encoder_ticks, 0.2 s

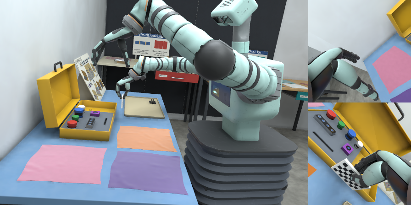R joints 32 81 -24 124 77 -85 81, 474 -334 132, -1 -2 -100, 100 -9 0, 0, tips 16 30 104, 22 42 104, 7 42 105. L joints 100 60 -53 99 113 -117 98, 548 152 372, 0 0 -100, -100 0 0, 81, tips 13 10 103, 18 -89 104, 3 -90 105. Torso joints 225. Base. Camera 566 955 488, -19 -94 -28, -98 17 11
2417,2968,1772,3464,2925,1080,2971,0,16,30,104,22,42,104,7,42,105,3185,2731,1450,3180,3331,720,3160,81,13,10,103,18,-89,104,3,-90,105,225,0,0,2048

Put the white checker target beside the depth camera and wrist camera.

2524,2873,1701,3438,2919,982,3030,0,17,54,93,16,31,98,5,33,100,3185,2732,1450,3181,3332,720,3161,81,13,10,103,18,-89,104,3,-90,105,225,0,0,2048
